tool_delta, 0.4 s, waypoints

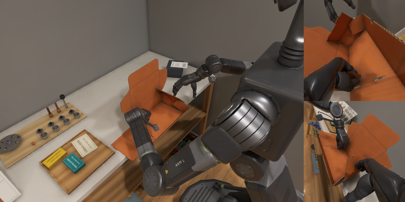R 147 698 872, -14 99 0, -99 -14 5, 92, tips 15 -6 124, 20 101 125, 4 100 125, -12 100 122, -28 99 105. L -82 800 756, -21 96 20, -46 8 -88, 0, tips 18 -38 124, 23 -50 125, 5 -49 124, -12 -48 121, -27 -50 108. Base. Camera 1639, -3 64 76, 100 5 0

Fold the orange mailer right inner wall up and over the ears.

R517500507501494535504t500499500i502505499m500501500r500501500l500501499 L508503517498502501500t502471486i497516492m500505498r500502500l500500500 B500500500
